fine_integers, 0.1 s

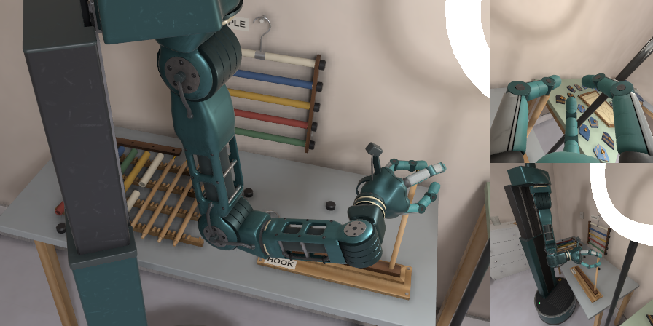R 509 -84 1061, 97 23 2, 23 -97 -1, 36, tips 0 -26 153, 23 13 152, -23 13 152. Base. Camera -82 -745 1759, 23 73 -64, 96 -29 2
50869,-8360,106109,-20774,-2334,-21151,3638,0,-2650,15276,2307,1332,15227,-2280,1316,15247,0,0,0

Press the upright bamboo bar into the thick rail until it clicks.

51431,-8460,104725,-20963,-2395,-21031,3604,0,-2671,15269,2322,1367,15233,-2287,1349,15234,0,0,-4
